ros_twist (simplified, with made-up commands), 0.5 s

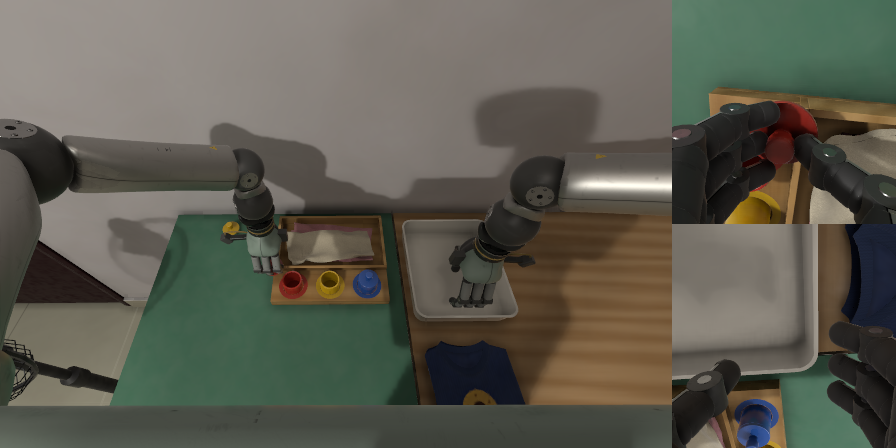R 410 -276 174, 0 1 -100, -100 -1 0, 59, tips 0 -39 145, 23 38 147, 0 38 146, -23 37 146. L 504 164 99, -5 0 -100, 100 2 -5, 15, tips 0 15 144, 23 -12 146, 0 -18 147, -23 -12 146. Base. Camera 128 -1 799, 58 0 -82, 0 -100 0

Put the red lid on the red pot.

right_twist: {linear: {x: 0.000, y: -0.001, z: 0.000}, angular: {x: 0.00, y: 0.00, z: 0.00}}
right_gripper: {position: 0.059}
right_thumb: {thumb_x: 0.000, thumb_y: 0.000, thumb_z: 0.000}
right_index: {index_x: 0.000, index_y: 0.000, index_z: 0.000}
right_middle: {middle_x: 0.000, middle_y: 0.000, middle_z: 0.000}
right_ring: {ring_x: 0.000, ring_y: 0.000, ring_z: 0.000}
left_twist: {linear: {x: -0.060, y: -0.090, z: 0.011}, angular: {x: 0.00, y: 0.01, z: 0.00}}
left_gripper: {position: 0.000}
left_thumb: {thumb_x: 0.000, thumb_y: 0.000, thumb_z: 0.000}
left_index: {index_x: 0.000, index_y: 0.000, index_z: 0.000}
left_middle: {middle_x: 0.000, middle_y: 0.000, middle_z: 0.000}
left_ring: {ring_x: 0.000, ring_y: 0.000, ring_z: 0.000}
cmd_vel: {linear: {x: 0.000, y: 0.000}, angular: {z: 0.000}}
